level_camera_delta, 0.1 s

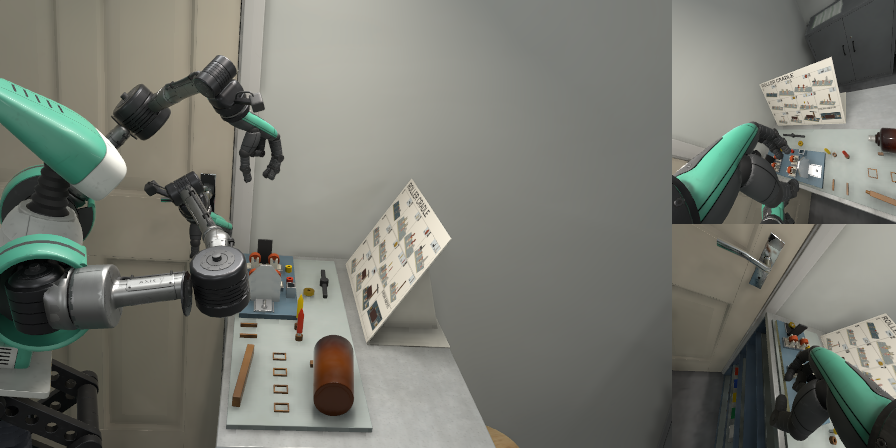R -232 665 1464, 0 100 0, 43 0 90, 11, tips 18 28 106, 17 66 108, 6 43 74, -9 40 66, -21 39 59. L -112 415 1338, 0 100 1, -72 0 -70, 37, tips 15 -21 124, 24 -73 125, 6 -73 125, -10 -40 66, -22 -39 59. Base. Camera 1648, 4 35 93, 99 -10 0

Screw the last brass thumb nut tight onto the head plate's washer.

Rt500500500i500499500m500500500r500500500l500500500 L500500500500500500501t501500500i500500500m500500500r500500500l500500500 B509553514
